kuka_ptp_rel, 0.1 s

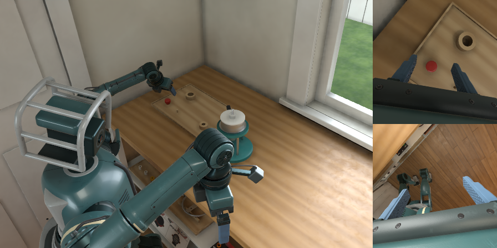R joints -6 141 33 82 -38 111 -159, 352 -326 391, 0 0 -100, 0 -100 0, 110. L joints 128 103 -115 96 61 -80 -136, 372 671 80, 33 40 -85, 78 -63 1, 72. Torso joints 257. Base. Camera 231 -828 1079, 11 77 -63, 98 -20 -7

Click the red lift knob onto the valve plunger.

L: PTP_REL {A1 -0.01, A2 0.12, A3 0.11, A4 0.10, A5 -0.02, A6 -0.09, A7 -0.06}
